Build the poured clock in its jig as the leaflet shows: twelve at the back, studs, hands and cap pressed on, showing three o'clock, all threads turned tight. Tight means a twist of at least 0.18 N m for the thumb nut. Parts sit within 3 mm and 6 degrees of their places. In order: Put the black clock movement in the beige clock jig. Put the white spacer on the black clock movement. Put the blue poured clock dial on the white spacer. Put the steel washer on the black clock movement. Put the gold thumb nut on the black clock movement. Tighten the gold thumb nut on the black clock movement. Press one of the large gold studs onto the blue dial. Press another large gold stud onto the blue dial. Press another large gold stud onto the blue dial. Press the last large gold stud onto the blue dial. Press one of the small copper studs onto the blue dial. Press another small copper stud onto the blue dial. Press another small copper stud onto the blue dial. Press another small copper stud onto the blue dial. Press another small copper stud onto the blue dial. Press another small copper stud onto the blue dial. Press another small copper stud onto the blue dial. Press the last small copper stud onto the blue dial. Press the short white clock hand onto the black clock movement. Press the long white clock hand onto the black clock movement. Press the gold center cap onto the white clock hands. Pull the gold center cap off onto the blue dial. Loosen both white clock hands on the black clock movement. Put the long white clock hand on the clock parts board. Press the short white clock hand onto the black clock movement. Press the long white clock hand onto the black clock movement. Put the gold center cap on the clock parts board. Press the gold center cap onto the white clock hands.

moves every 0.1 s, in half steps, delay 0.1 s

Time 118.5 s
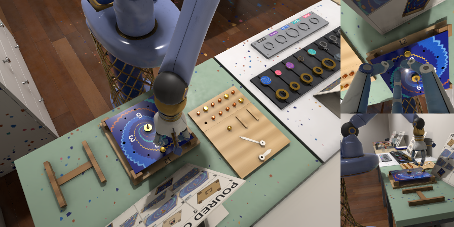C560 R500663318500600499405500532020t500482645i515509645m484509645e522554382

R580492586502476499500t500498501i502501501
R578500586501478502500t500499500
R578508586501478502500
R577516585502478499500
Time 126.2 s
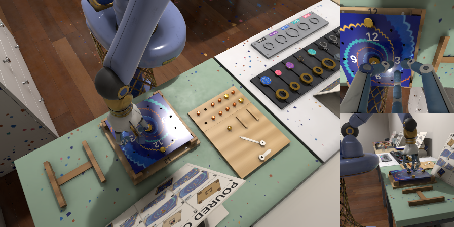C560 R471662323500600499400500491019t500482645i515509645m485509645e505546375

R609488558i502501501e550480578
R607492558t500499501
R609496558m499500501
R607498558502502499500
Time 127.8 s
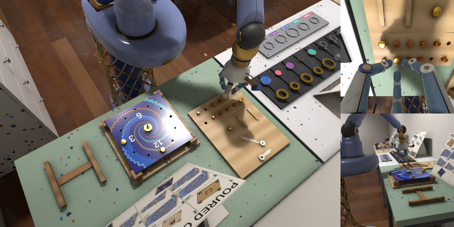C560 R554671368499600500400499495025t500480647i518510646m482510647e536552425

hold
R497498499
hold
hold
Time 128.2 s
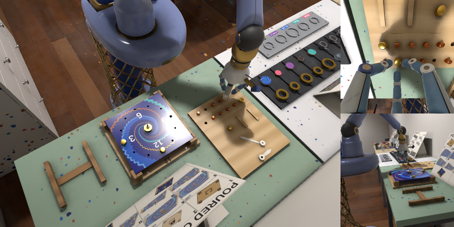C560 R554672369500600500400500495025t500480647i518510646m482510647e536552424

hold
R499510498500496500500
R499520498500492500500t500503500i498499500m503498500
R499524498t500505500i496498500m505497500
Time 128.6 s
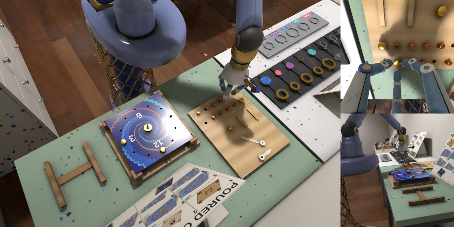C560 R554674368500600500400500493025t500480647i518510646m482510647e537553424

R500520500t500505500
R500512500t500504500i496498500m504498500
Rt500502499i498499499m503498498
Rt500505498i495497497m507496496
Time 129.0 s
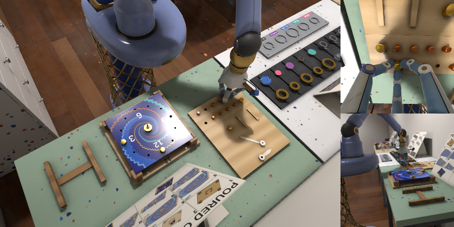C560 R554677368500600500400500491016t500484647i514508646m486508647e538555422

Rt500506497i494496496m509495495
Ri493496497
hold
R497496499
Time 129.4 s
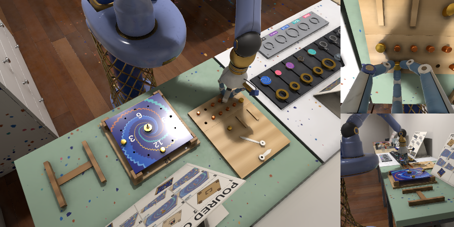C560 R554677368500600500400500491014t500485646i513508646m487507646e538555422

R496478499
R486460496
R451454490
R414458481
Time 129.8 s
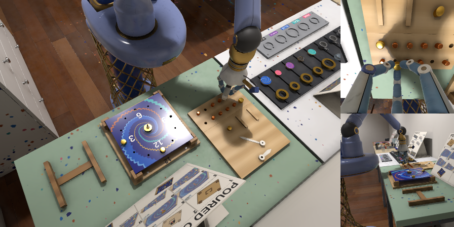C560 R552672367501600499400500491014t500485646i513508646m487507646e536552423

R389468474e458456473
R378482474t500507497i492496496m509494496
R374490473t500508496i491495495m510494495
R371494472m510493495
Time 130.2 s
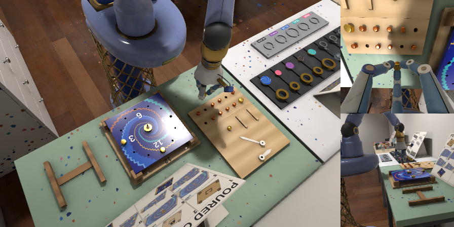C560 R527666362501600500400501491013t500485646i513508646m487507646e526542417

R371496472
R372500474
R374500473
R371500472e457498436
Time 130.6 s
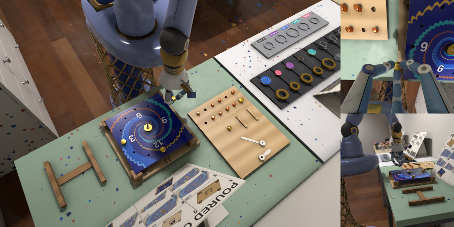C560 R499665357501600500400501491013t500485646i513508646m487507646e515536403

R376500474
R388500477
R414500481
R441500487t500507497i493495496m509494495
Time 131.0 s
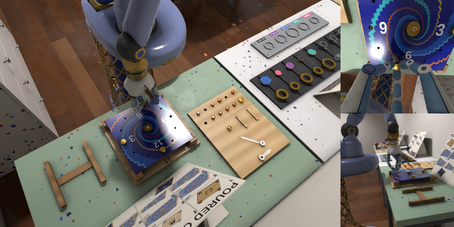C560 R474665352501600500400501491013t500485646i513508646m487507646e504536389

R473500494t500506498i494496497m508495496
R491500499m507495496
R500500500499500503500
Rt500506497i494497497
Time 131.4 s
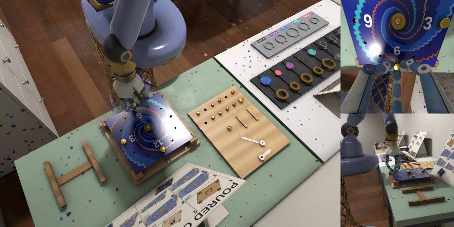C560 R469665350500600500400500491013t500485647i513507646m487507646e501536385

hold
hold
hold
R502506499
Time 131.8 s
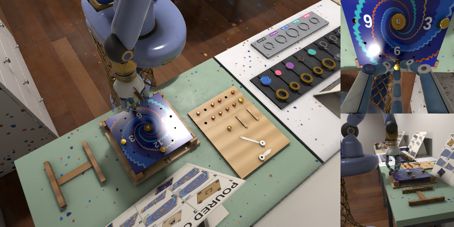C560 R469665350500600500400500491014t500485646i513508646m487507647e501536386

R502512499
R502514499
R502514499
R500514500
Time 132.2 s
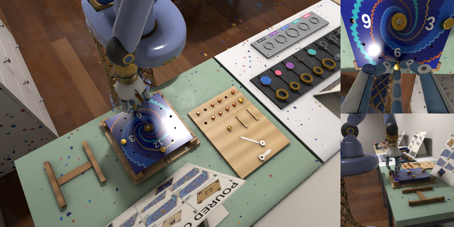C560 R469668350500600500400500491014t500485646i513508646m487507647e501537384

R500512500
R500506500
hold
hold
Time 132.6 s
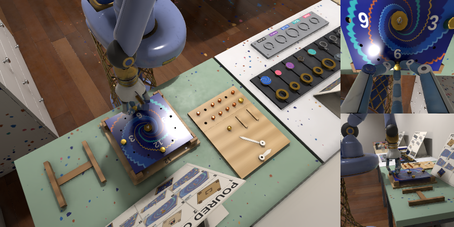C560 R469670350500600500400500491014t500485646i513508646m487507647e501539382

R500504500t500511494i489492493m514492492
R500508500t500517490i480488487m522487485
R500514500t500520489i477486484m525485482
R500518500t500520488i476485483m526484481
R500518500t500523486i473483480m528483478
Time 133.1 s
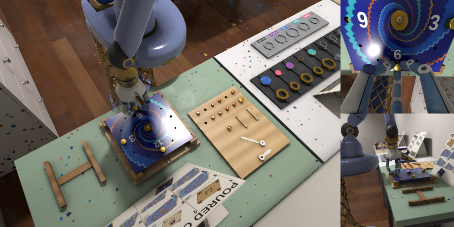C560 R469671350500600499400500491012t500487645i512508645m488507646e501539380

R502514499t500518490i477487485m524486484
R501506497t500506497i492495496m509495496
R499498498t500499500i500500501m500500501
R500498500t500498500i501500500m499500500
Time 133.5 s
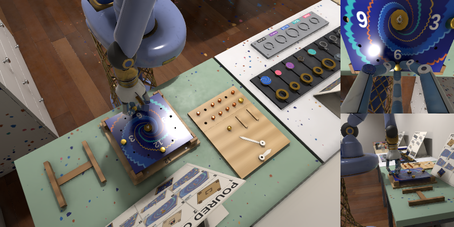C560 R469671350500600500400500491012t500486645i512508645m488507646e500539380

R500498500t500498500i502501500m499501500
Rt500498500i502501499m499501499
Rm498501499
hold
Rm499500500
R502498499t500499501i501500501m498501501
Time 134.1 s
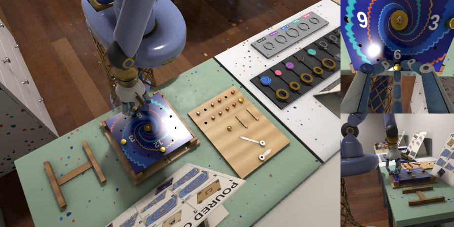C560 R469671350500600500400500491019t500483646i515509645m485509646e500539381

R509482501t500498501i502501501
R522466503500498500500t500497501m498501501
R556464510500494500500i502501501
R592472513502492499500
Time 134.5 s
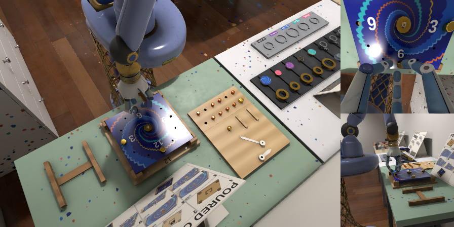C560 R471667351500600499400500491022t500481646i516510646m483510646e502537385

R616480516502490499500e554494571
R625488517500490500500
R628492518500490500500
R625496517499490498500
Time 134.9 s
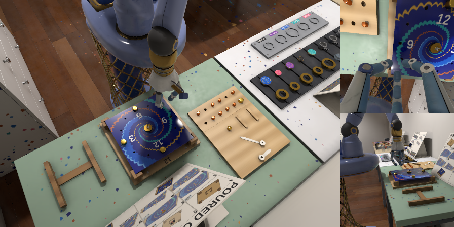C560 R498662354499600500401499483025t500479647i518510646m482510647e512535401

R628498518501490497500
R629500518501490497500
R629502518499490498500
R628504518499490498500e546536540
